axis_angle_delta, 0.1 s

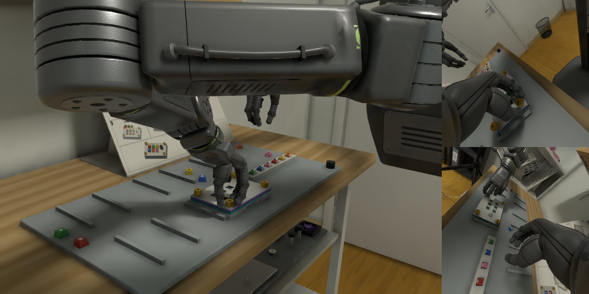R 442 -128 139, 0 0 -100, 35 94 0, 21, tips 12 22 105, 20 56 105, 5 56 105, -8 34 56, -18 33 50. L 355 117 48, 0 0 -100, 9 100 0, 15, tips 6 -24 104, 26 -48 105, 7 -55 105, -8 -34 55, -18 -33 49. Base. Camera -41 673 361, 58 -76 -30, -79 -61 3

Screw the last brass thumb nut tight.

right position: 0.0 0.0 0.0; gripper: 2.1; thumb: 0.0 -0.1 0.0; index: 0.0 0.0 0.0; middle: 0.0 0.0 0.0; little: 0.0 0.0 0.0
left position: 0.0 0.0 0.0; gripper: 1.8; thumb: 0.8 0.2 0.0; index: -0.5 -0.6 0.0; middle: -0.7 0.4 0.0; ring: 0.0 0.0 0.0; little: 0.0 0.0 -0.1
base: 0.0 0.0 0.0
